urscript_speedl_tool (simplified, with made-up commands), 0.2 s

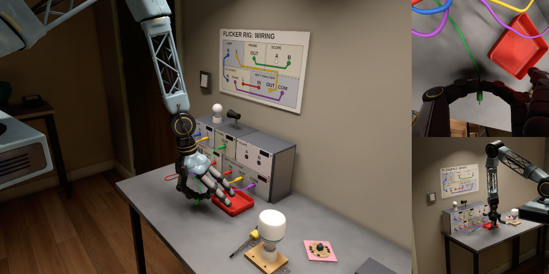R -22 575 829, 20 98 -7, 92 -21 -33, 0, tips 0 -13 157, 30 106 170, 0 9 160, -30 110 169. Base. Camera 620, 0 38 92, 100 1 0

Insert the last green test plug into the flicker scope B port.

speedl(in_tool([0.001, 0.002, -0.010, 0.00, 0.00, 0.00]), a=5)
rq_move(254)
set_thumb([0.000, 0.000, 0.000])
set_index([0.000, -0.016, 0.010])
set_middle([0.000, -0.006, 0.000])
set_ring([0.000, -0.007, 0.002])
set_base([0.000, 0.000, 0.00])
